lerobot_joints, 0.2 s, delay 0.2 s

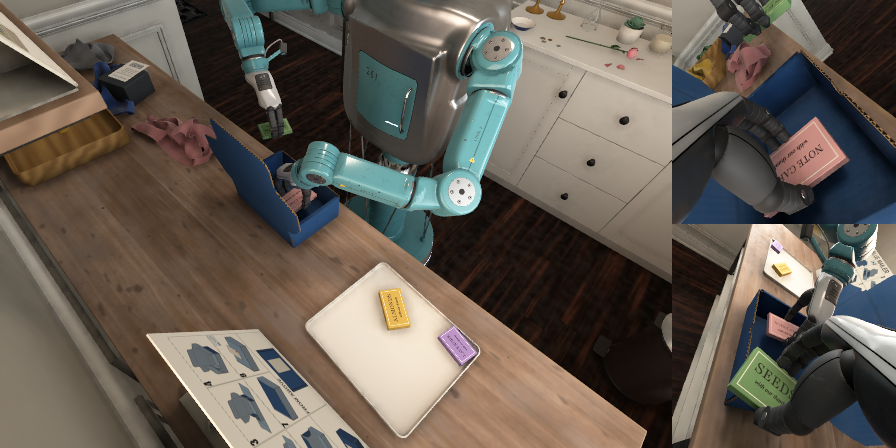R joints 82 58 -74 126 84 -59 -1, 415 -134 955, 0 0 -100, 38 93 0, 49, tips 15 15 124, 21 78 125, 4 79 126. L joints 62 25 -55 92 76 -74 -33, 492 39 874, 0 0 -100, -9 100 0, 52, tips 14 -13 124, 21 -80 125, 4 -81 125. Torso joints 269. Base. Camera 851 544 1575, -43 -43 -80, -73 68 3
{"right_j1.pos": 82.4, "right_j2.pos": 57.8, "right_j3.pos": -74.2, "right_j4.pos": 126.4, "right_j5.pos": 84.3, "right_j6.pos": -59.4, "right_j7.pos": -0.7, "right_grip.pos": 51, "right_thumb_x.pos": 15.4, "right_thumb_y.pos": 14.7, "right_thumb_z.pos": 124.4, "right_index_x.pos": 21.3, "right_index_y.pos": 78.3, "right_index_z.pos": 125.4, "right_middle_x.pos": 4.5, "right_middle_y.pos": 78.9, "right_middle_z.pos": 125.5, "left_j1.pos": 62.2, "left_j2.pos": 24.8, "left_j3.pos": -55.4, "left_j4.pos": 92.2, "left_j5.pos": 76.2, "left_j6.pos": -74.1, "left_j7.pos": -32.7, "left_grip.pos": 55, "left_thumb_x.pos": 14.4, "left_thumb_y.pos": -13.4, "left_thumb_z.pos": 124.2, "left_index_x.pos": 21.1, "left_index_y.pos": -80.4, "left_index_z.pos": 125.5, "left_middle_x.pos": 4.0, "left_middle_y.pos": -81.3, "left_middle_z.pos": 125.3, "t1.pos": 268.7, "forward.pos": 0.0, "left.pos": 0.0, "turn_left.pos": 0.0}

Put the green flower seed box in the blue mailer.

{"right_j1.pos": 82.4, "right_j2.pos": 57.8, "right_j3.pos": -74.2, "right_j4.pos": 126.4, "right_j5.pos": 84.3, "right_j6.pos": -59.4, "right_j7.pos": -0.8, "right_grip.pos": 35, "right_thumb_x.pos": 16.6, "right_thumb_y.pos": 37.6, "right_thumb_z.pos": 120.4, "right_index_x.pos": 20.3, "right_index_y.pos": 63.1, "right_index_z.pos": 122.3, "right_middle_x.pos": 3.9, "right_middle_y.pos": 70.4, "right_middle_z.pos": 123.2, "left_j1.pos": 57.5, "left_j2.pos": 23.9, "left_j3.pos": -57.0, "left_j4.pos": 87.6, "left_j5.pos": 73.8, "left_j6.pos": -69.0, "left_j7.pos": -38.1, "left_grip.pos": 39, "left_thumb_x.pos": 14.9, "left_thumb_y.pos": -25.4, "left_thumb_z.pos": 123.2, "left_index_x.pos": 21.2, "left_index_y.pos": -72.4, "left_index_z.pos": 125.0, "left_middle_x.pos": 4.0, "left_middle_y.pos": -77.3, "left_middle_z.pos": 124.8, "t1.pos": 268.7, "forward.pos": 0.0, "left.pos": 0.1, "turn_left.pos": 0.0}
